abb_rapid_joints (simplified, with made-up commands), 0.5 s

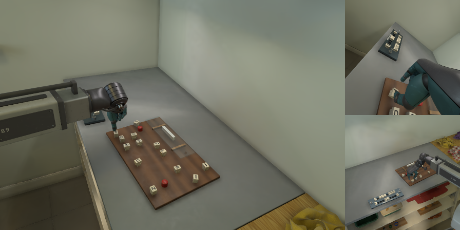R joints 5 87 56 35 -72 -71, 628 59 66, 1 1 -100, 51 86 1, 14, tips 15 24 122, 15 71 122, 6 36 86, -9 31 78, -18 33 70. Torso joints 631. Base. Camera 216 -673 654, 60 59 -54, 72 -69 6
MoveAbsJ [4.9,87.2,55.6,35.2,-72.1,-70.8], v10, fine, tool0;
g_MoveTo 14.3;
Set_thumb [15.3,24.2,121.7];
Set_index [15.0,70.9,122.4];
Set_middle [6.2,35.9,86.4];
Set_ring [-8.7,31.0,78.3];
Set_little [-18.5,32.7,70.1];
Set_torso [631.3];
Set_base [0.0,0.0,0.0];

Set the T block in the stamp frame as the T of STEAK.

MoveAbsJ [5.8,86.8,64.1,35.3,-74.5,-74.2], v80, fine, tool0;
g_MoveTo 14.1;
Set_thumb [15.2,24.3,121.7];
Set_index [14.9,70.8,122.4];
Set_middle [6.1,35.7,87.1];
Set_ring [-9.1,31.4,77.5];
Set_little [-18.1,32.3,69.8];
